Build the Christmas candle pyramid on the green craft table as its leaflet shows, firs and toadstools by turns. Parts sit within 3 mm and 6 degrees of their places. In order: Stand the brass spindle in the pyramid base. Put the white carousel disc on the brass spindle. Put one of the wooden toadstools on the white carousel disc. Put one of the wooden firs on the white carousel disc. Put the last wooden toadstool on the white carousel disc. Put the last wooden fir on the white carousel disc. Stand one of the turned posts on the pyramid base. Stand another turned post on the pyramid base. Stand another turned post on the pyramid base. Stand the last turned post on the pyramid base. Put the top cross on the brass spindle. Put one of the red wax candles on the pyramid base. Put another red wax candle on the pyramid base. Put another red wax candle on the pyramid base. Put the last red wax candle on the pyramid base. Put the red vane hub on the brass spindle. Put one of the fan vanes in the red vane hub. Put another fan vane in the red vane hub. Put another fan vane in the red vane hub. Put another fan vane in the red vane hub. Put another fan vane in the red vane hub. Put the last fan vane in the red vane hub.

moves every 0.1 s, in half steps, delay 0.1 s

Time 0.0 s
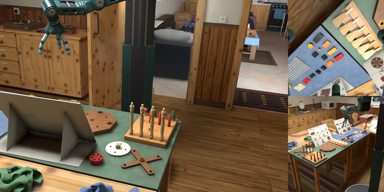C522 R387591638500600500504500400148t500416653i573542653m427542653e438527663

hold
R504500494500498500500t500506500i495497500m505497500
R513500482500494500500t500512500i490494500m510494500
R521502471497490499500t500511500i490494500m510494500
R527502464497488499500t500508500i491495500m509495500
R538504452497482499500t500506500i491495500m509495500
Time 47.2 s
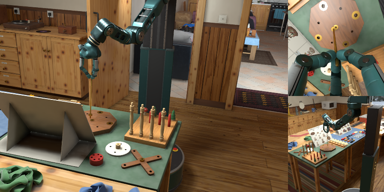C522 R443607582501600500598499521003t500491652i509505653m491505652e493565640

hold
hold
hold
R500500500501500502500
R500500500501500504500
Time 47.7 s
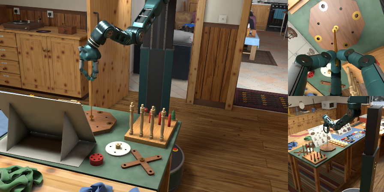C522 R444608582500600500598500521003t500491652i509505653m491505652e493566641

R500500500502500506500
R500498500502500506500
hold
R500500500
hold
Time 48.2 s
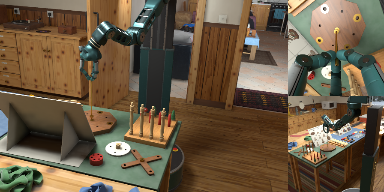C522 R443608582497600501598503521003t500491652i509505653m491505652e494566640

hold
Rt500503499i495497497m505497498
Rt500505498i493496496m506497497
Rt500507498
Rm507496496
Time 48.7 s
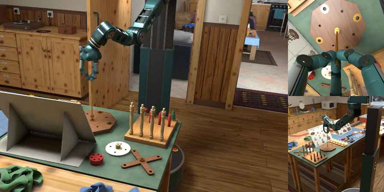C522 R443608582497600501598503521002t500493652i508505653m491505652e494566640

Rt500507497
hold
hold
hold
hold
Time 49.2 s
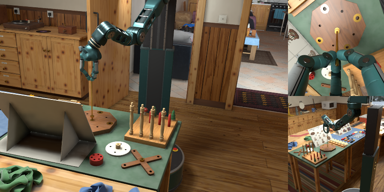C522 R443608582497600501598503521001t500493652i509505653m491505652e494566640

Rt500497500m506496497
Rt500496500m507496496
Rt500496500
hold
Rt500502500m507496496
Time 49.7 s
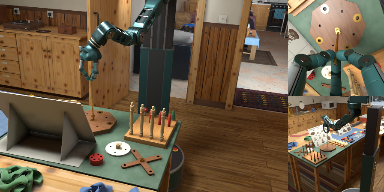C522 R443608582497600501598503521002t500487653i507504652m494504651e494566640

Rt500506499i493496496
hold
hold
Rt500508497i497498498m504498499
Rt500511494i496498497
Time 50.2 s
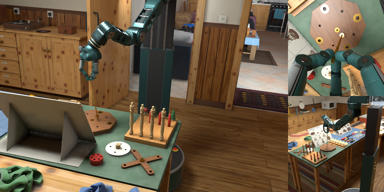C522 R443608582497600501598503521001t500488654i506504652m494504651e494566640

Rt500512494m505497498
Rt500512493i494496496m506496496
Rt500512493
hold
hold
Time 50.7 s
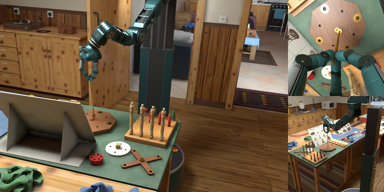C522 R443608582497600501598503521001t500489653i507504652m493504651e494566640

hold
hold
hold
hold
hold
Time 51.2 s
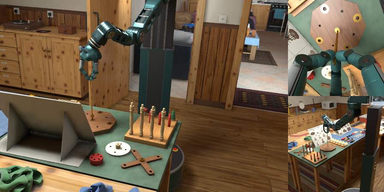C522 R443608582497600501598503521001t500489653i507504652m493504651e494566640

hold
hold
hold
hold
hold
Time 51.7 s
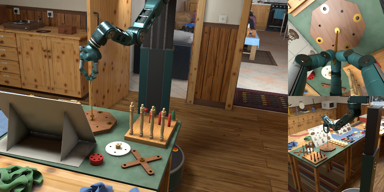C522 R443608582497600501598503521001t500489653i507504652m493504651e494566640

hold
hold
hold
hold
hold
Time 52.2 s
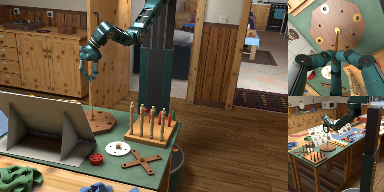C522 R443608582497600501598503521001t500489653i507504652m493504651e494566640

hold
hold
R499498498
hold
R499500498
